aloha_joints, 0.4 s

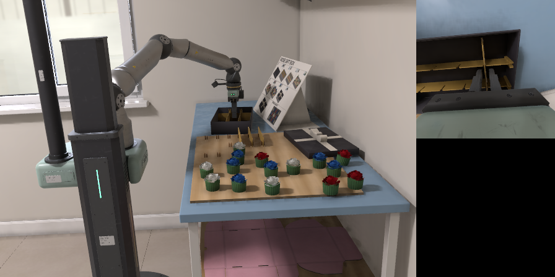R joints 22 63 -44 64 43 67 34, 526 -455 32, 0 0 -100, 99 -15 0, 16. Torso joints 473. Camera -1297 -344 475, 96 1 -29, -1 -100 -6
[0.383, 1.108, -0.769, 1.124, 0.745, 1.175, 0.585, 0.15, 0.473]

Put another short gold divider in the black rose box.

[0.364, 1.006, -0.812, 1.187, 0.714, 1.226, 0.649, 0.15, 0.473]
